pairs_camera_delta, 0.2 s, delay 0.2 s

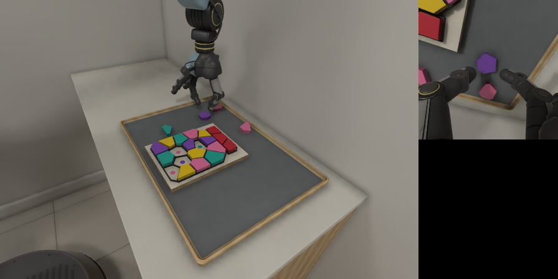R -18 -133 775, -2 79 62, -76 -41 51, 39, tips 0 -32 176, 30 124 157, 0 30 178, -30 125 157. Camera 444, 2 -79 -62

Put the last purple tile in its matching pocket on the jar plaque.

position x=+0 y=+2 z=+3 rotation rx=+0.3 ry=-0.5 rz=-0.9 grip=+1 thumb thumb_x=+0 thumb_y=+0 thumb_z=+0 index index_x=+0 index_y=+0 index_z=+0 middle middle_x=+0 middle_y=+0 middle_z=+0 ring ring_x=+0 ring_y=-1 ring_z=+0
